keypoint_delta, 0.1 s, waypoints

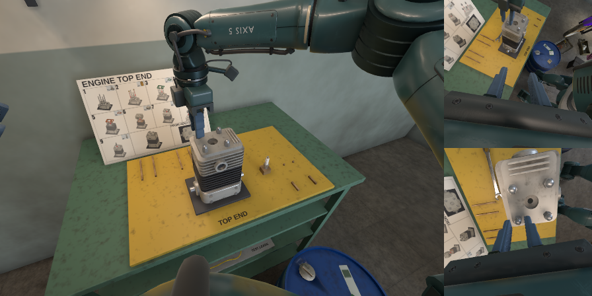R -61 276 386, 0 100 0, 43 0 -90, 24. L -240 106 165, 53 74 40, 60 1 -80, 40. Base. Head -7 41. Camera 514, 0 66 75, 100 0 0

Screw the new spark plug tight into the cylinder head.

R502485501501499499501499499 L500500499 B500500500 E497500
